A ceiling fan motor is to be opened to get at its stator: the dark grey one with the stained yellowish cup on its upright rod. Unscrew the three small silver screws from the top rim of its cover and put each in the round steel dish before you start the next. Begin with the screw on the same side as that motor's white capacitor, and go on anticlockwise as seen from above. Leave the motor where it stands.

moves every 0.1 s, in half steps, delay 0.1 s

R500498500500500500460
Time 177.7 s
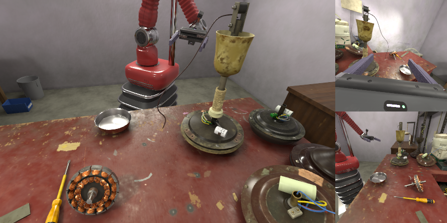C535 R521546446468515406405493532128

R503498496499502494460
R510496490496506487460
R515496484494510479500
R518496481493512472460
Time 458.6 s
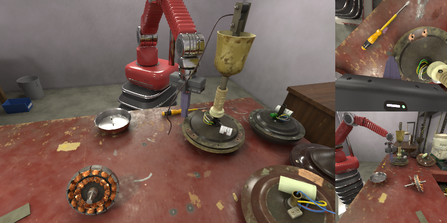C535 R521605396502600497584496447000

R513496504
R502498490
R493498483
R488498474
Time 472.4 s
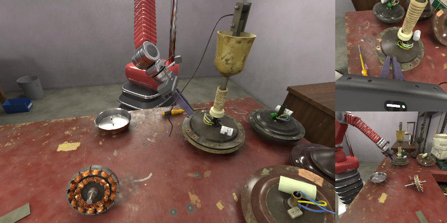C535 R527599393564576489483500401009

hold
hold
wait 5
R477488506500502500500
R452478510500506500500
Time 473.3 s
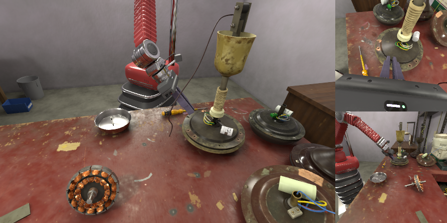C535 R526598393564576489483500402009

R426474507500514500500
R414478503500522500500
R405482500500530500500
R403486496500536500500
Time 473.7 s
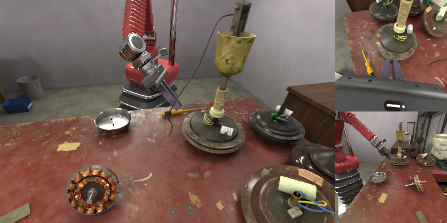C535 R511594394563575481472500404009

R403490496500538502500
R399492495502538502500
R395498496500536500500
R389508497500536500500
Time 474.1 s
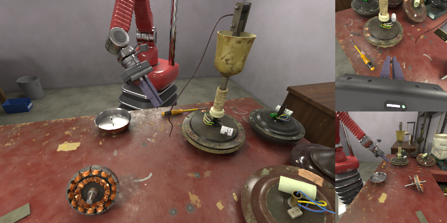C535 R488592393555575464445500417009

R388512501500536502500
R386514501500536502500
R388518501500534500500
R394524502500532500500
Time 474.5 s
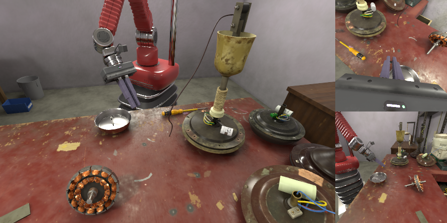C535 R465595393544575451426500433009

R420542503502524502500
R451558502502516502500
R480562501
R492550499
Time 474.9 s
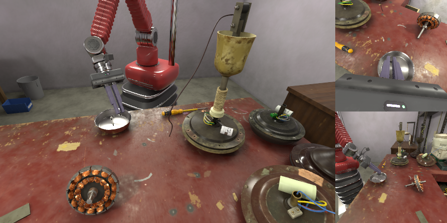C535 R454604393538576447418500442009

R500528500
hold
hold
hold
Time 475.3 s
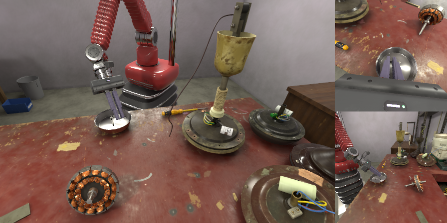C535 R453610393537576447418500442009

R500498500
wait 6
R502502500
R502506500
R500508500
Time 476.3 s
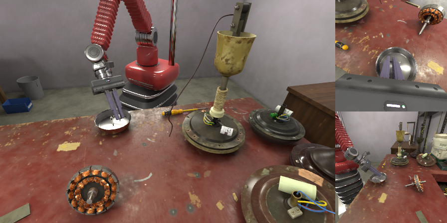C535 R453611393537576447418500442009

R500506500
R500504500
hold
hold
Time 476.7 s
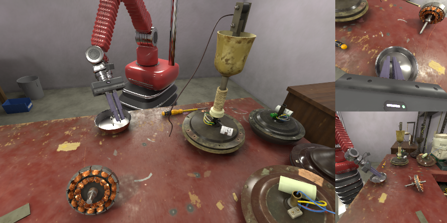C535 R453612393537576447418500442009

R500498502
hold
hold
R500498500500500500510
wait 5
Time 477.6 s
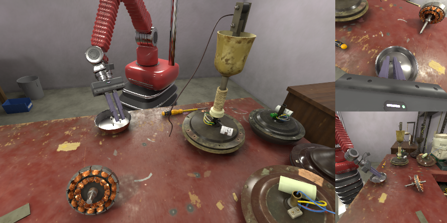C535 R453612393537576447418500442019

hold
hold
R499470504
R501442506500500500507
R510418512501496504500
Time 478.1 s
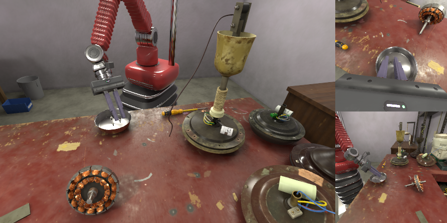C535 R453607393537576447418500442019

R525418521505490509500
R546432530509482516500
R561456537513476520500
R569470538512474524500
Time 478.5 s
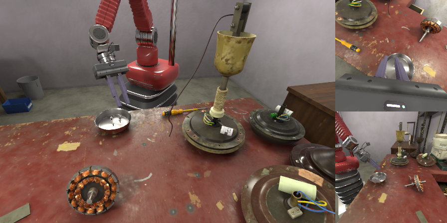C535 R461594399535582455425495434026

R567472538512474524500
R565470536512474526500
R564470531512474526500
R566472528509474528500
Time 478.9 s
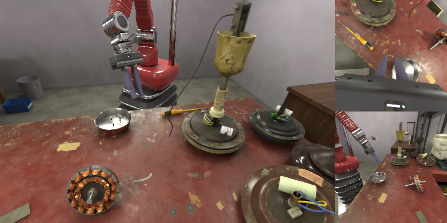C535 R475588405526591467440488421026

R569476526511474528500
R573480523511474528500
R576484521512476526500
R577492521512476526500
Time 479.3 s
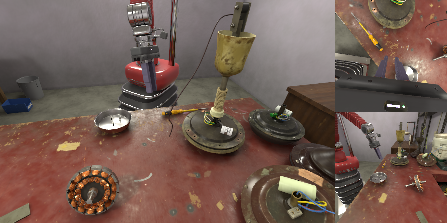C535 R490584410512597477458484411026

R579496522513476529500
R579504522513476529500
R577508521513478529500
R573514523511478528500
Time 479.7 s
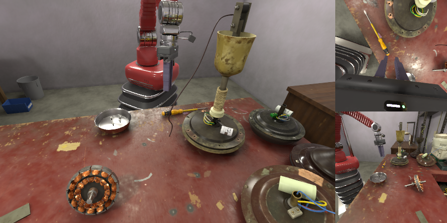C535 R504584414497599486474485405026

R571518524511476528500
R569524526509476528500
R567526526509476528500
R563528525507476530500
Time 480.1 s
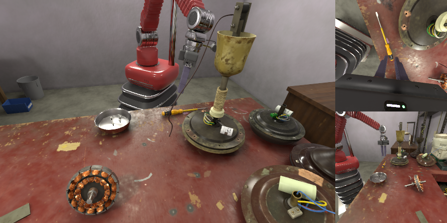C535 R520589419477597491495490401026

R557530524507476530500
R554532526505476529500
R554530526503476529500
R552530525503476529500
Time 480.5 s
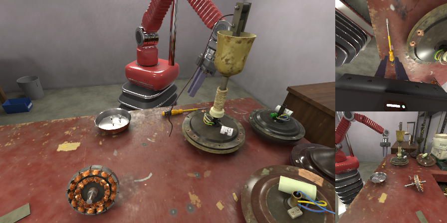C535 R530595424460591490512494401026

R551532523503476527500
R543540520502478525500
R535546518501482520500
R520550512500488512500
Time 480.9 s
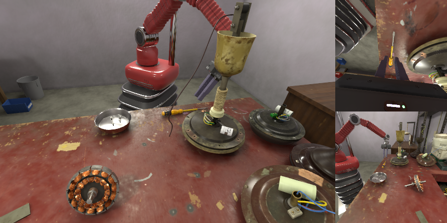C535 R541604429445582483529500404026

R510546504
R502530500
hold
hold
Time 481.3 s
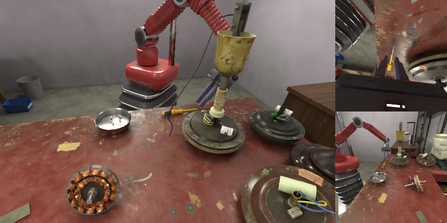C535 R542611429444581482531501405026

hold
hold
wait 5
R502508500
R502518498
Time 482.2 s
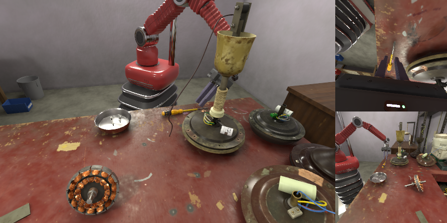C535 R542612429444581482531501405026

R502526498
R502526498500498500500
R502524498
R500516500
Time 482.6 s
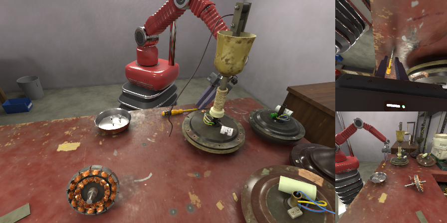C535 R542617429444581482532501405026

R500508500
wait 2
R500506500500500500500
R500508500
hold
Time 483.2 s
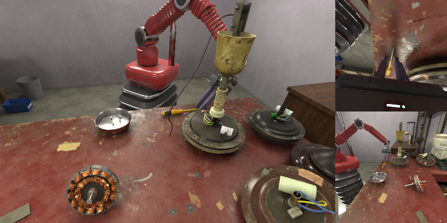C535 R543618429444580481532500405026

hold
R500506500
R500502500500500498474
hold
hold
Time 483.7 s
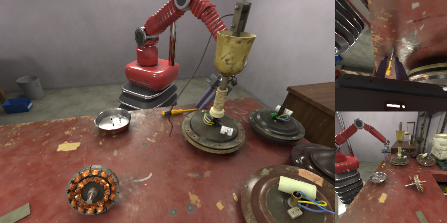C535 R543618429444581481532500405026

hold
R497502504502500500500
hold
hold
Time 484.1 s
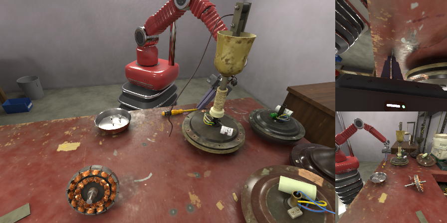C535 R543618428444581481532500405005

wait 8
R498486502
R498470502
R496448499
R494442499
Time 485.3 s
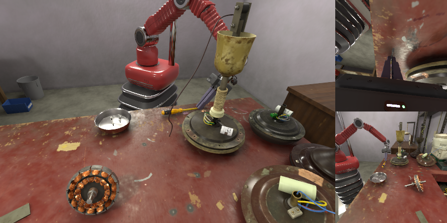C535 R542615429444581481532500405005

R494458499
R498480500
hold
R500498500500500502500
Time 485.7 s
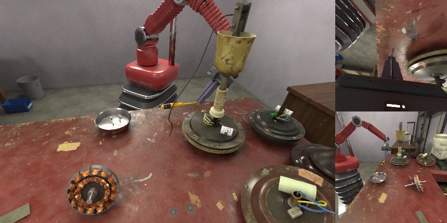C535 R541608428444581481532500405005

R500498500
hold
hold
hold
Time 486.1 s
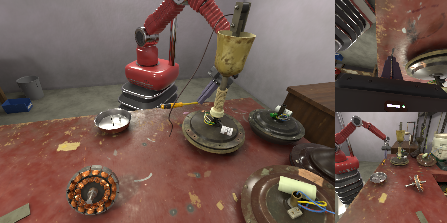C535 R542608428444581481532500405005

hold
R480486501500498500500
R455474500500494498500
R433464499501492496500
R423462499501492496500
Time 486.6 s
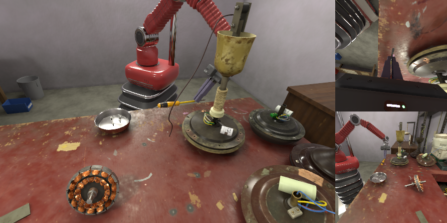C535 R534604428446582480536500407005

R413464489501490496500
R406470482500488498500
R403478475502486500500
R403482471500486502500
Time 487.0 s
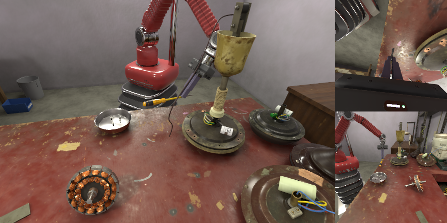C535 R515598425450583476543500410005

R404484467500486502500
R404484467500486502500
R404484467500486502500
R405484465498486502500
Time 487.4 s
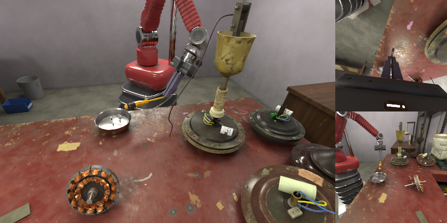C535 R498596419453583472551500414005

R408486456498482502500
R414488447500480502500
R419490441500478502500
R420490435498476502500
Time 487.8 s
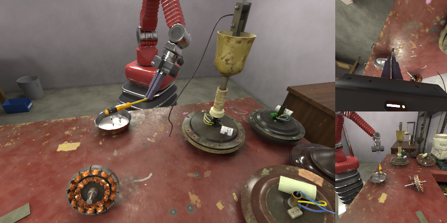C535 R478594408457583465564501423005

R420490435498476500500
R420490435500476500500
R422490436500476502500
R422492434498476502500
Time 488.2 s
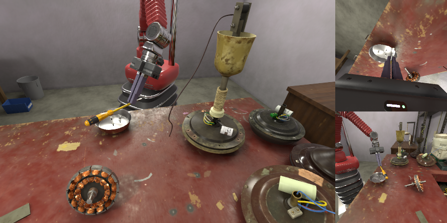C535 R461593395464584458576500436005

R422492436498476502500
R422490436498476502500
R426492433498474502500
R429496429498472500500
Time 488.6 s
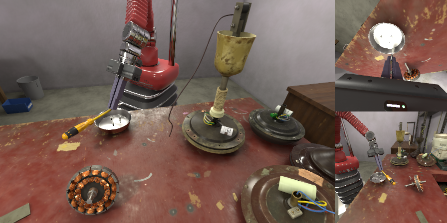C535 R445592382472583452587500450005

R440500427498470500500
R448502426498470502500
R454504425500470502500
R456506425498468502500
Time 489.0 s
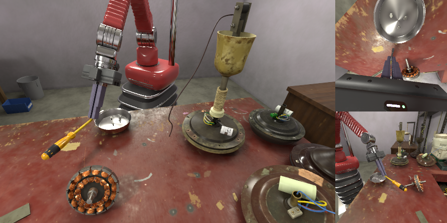C535 R434593367483584448595500469005

R458508424498466500500
R457508422498466502500
R461510420498466502500
R467514423496466501500
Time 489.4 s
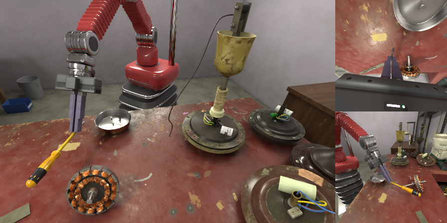C535 R425596351495584446600501492005

R478526427494466499500
R490536429494466499500
R503548438494470501500
R509552447492474501500
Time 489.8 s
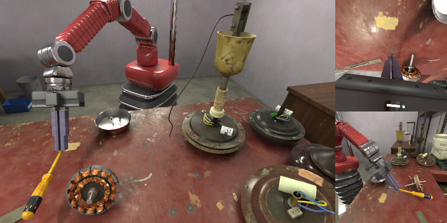C535 R422604337509583445599500516005

R510552463492482499500
R505546481
R501528494498498500500
R500510500
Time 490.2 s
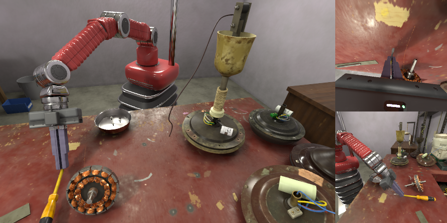C535 R423614332514581443597500524005

R500498500
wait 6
R500498500
R500506500
R500516500
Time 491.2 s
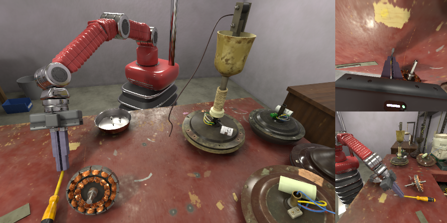C535 R423614332513581443597500524005

R500518500498500500500
R502514500
R502508502
R502504502
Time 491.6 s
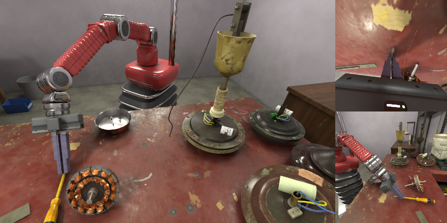C535 R423618332514581443597500524005

R500500500
hold
hold
hold
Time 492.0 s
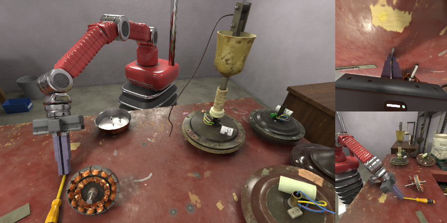C535 R423618332514581443597500524005

R500498502500500500519
hold
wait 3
R500498500
hold
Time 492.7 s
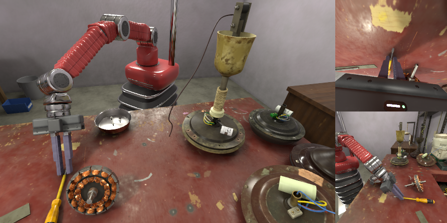C535 R423618332514581443597500524019

hold
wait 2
R499474504
R499446508500500500536
R499420516
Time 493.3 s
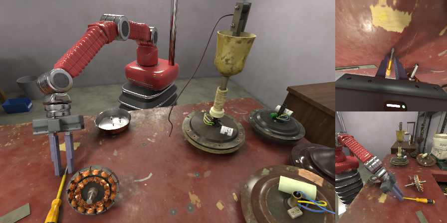C535 R423617332514581443597500524024

R499418528500502500500
R498430548500504500500
R495448566498506500500
R494458580498508500500
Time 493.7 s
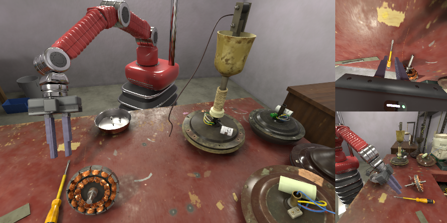C535 R423602337513581442597500522032

R495456590498510500500
R496454597498512500500
R495456599498512500500
R495458599498510500500
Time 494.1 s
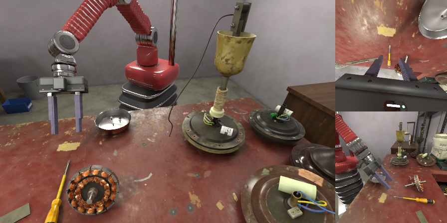C535 R421593357508579439599501514060

R496458597498510500500
R495460590498510500500
R496464581498508500500
R497470566500506500500
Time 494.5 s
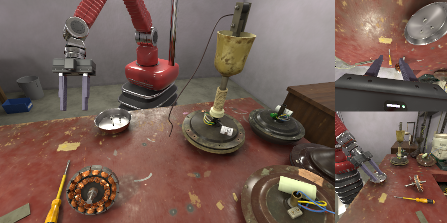C535 R420585374504577437600501508060

R497476554500506500500
R498484536
R499492518
hold
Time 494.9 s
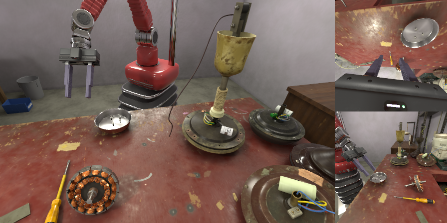C535 R420580386502577436600501504060

hold
hold
hold
hold
